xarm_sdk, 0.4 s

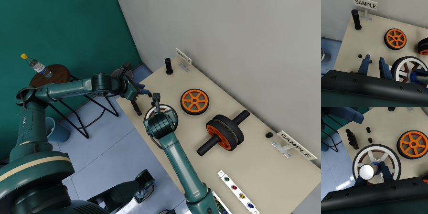R 439 217 163, 15 47 -87, 96 -30 0, 34. L 466 367 184, 60 -1 -80, -2 -100 0, 27. Base. Camera 379 -30 748, 14 43 -89, 79 -59 -16
right.set_servo_cartesian([439.0, 217.2, 163.3, 179.8, -29.7, 72.9])
right.set_gripper_position(262)
left.set_servo_cartesian([466.0, 366.5, 184.1, -179.9, -36.6, -1.2])
left.set_gripper_position(212)
base.move(0.0, 0.0, 0.0)

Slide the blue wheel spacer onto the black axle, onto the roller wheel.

right.set_servo_cartesian([439.1, 218.0, 162.1, 179.9, -29.3, 72.9])
right.set_gripper_position(371)
left.set_servo_cartesian([465.9, 366.4, 184.0, -179.9, -36.6, -1.2])
